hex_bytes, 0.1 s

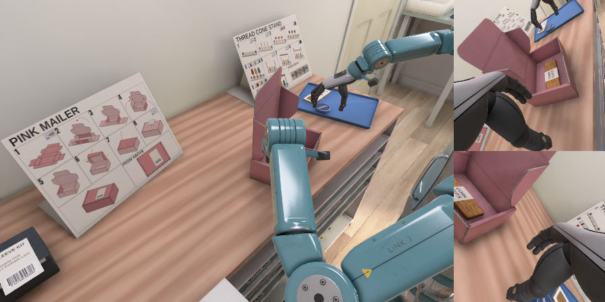R 360 583 920, 0 100 0, -95 0 30, 74, tips 15 2 124, 21 91 125, 4 91 125. L 121 544 553, 0 100 0, 1 0 -100, 73, tips 15 -3 124, 21 -90 125, 4 -90 125. Base. Camera 698, 0 65 76, 100 0 0

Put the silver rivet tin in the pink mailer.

6DD8098198008047A739C8008008008008008008008008008008008008008008003EE800800800800800800800800800800800800
